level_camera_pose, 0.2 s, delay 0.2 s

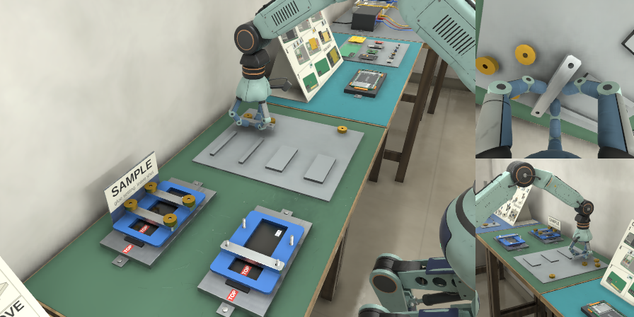R 33 531 956, 0 100 0, -45 0 -90, 25, tips 0 -22 132, 17 11 131, -17 11 131. Base. Camera 554, -1 56 83, 100 2 0
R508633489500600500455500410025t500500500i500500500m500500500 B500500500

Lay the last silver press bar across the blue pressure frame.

R508632489500600500455500410010t500504499i498497499m502497499
